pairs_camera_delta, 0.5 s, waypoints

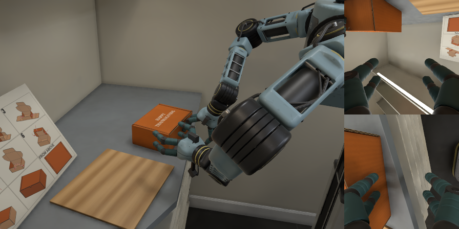R 97 81 1128, -42 70 58, 78 60 -16, 81, tips 19 -48 131, 19 49 131, -19 49 131, -19 -49 131. L -8 61 880, -63 -35 70, -78 26 -57, 81, tips 19 48 131, 19 -49 131, -19 -49 131, -19 49 131. Base. Camera 1463, 3 -89 -45

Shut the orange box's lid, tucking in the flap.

R: position x=+30 y=-62 z=-48 rotation rx=-3.1 ry=+2.5 rz=-5.3 grip=+1 thumb thumb_x=+0 thumb_y=-1 thumb_z=-1 index index_x=+0 index_y=+0 index_z=+0 middle middle_x=+0 middle_y=+1 middle_z=+0 ring ring_x=+0 ring_y=+0 ring_z=+1 | L: position x=+0 y=+0 z=+0 rotation rx=+0.0 ry=+0.0 rz=+0.0 grip=+1 thumb thumb_x=+0 thumb_y=+0 thumb_z=+0 index index_x=+0 index_y=+0 index_z=+0 middle middle_x=+0 middle_y=+0 middle_z=+0 ring ring_x=+0 ring_y=+0 ring_z=+0 | base forward=+0 left=+0 turn_left=+0.0
